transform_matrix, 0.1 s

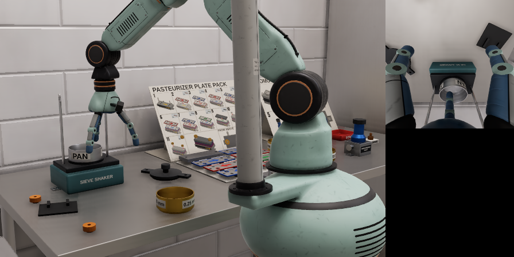R 463 269 156, 0 0 -100, 52 85 0, 142, tips 0 -81 146, 71 41 147, -71 41 147. Base. Camera -744 850 460, 79 -58 -20, -59 -81 0
matrix: -0.853 0.521 0.001 0.463 0.521 0.853 -0.002 0.269 -0.002 -0.001 -1.000 0.156; gripper: 0.142; thumb: 0.000 -0.081 0.146; index: 0.071 0.041 0.147; middle: -0.071 0.041 0.147
base: 0.000 0.000 0.000

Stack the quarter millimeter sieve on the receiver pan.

matrix: -0.856 0.517 -0.009 0.413 0.517 0.856 -0.003 0.250 0.006 -0.008 -1.000 0.150; thumb: 0.000 -0.082 0.146; index: 0.072 0.041 0.147
